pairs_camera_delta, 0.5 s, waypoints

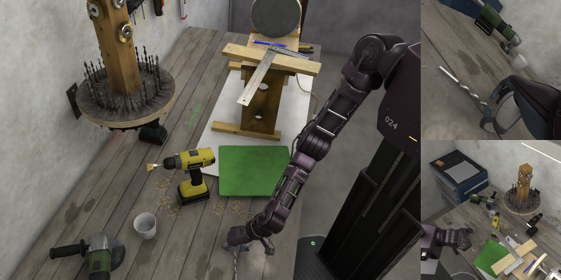R 86 370 1115, 0 69 72, -100 -2 2, 12, tips 14 22 90, 14 57 91, 5 36 62, -9 34 56, -18 33 50. Camera 1875, 0 -69 -72

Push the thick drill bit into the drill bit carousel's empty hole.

position x=-5 y=+24 z=+7 rotation rx=-0.1 ry=+0.6 rz=+0.1 grip=-1 thumb thumb_x=+0 thumb_y=+0 thumb_z=+0 index index_x=-1 index_y=+0 index_z=+0 middle middle_x=+0 middle_y=+0 middle_z=+0 little little_x=+0 little_y=+0 little_z=+0
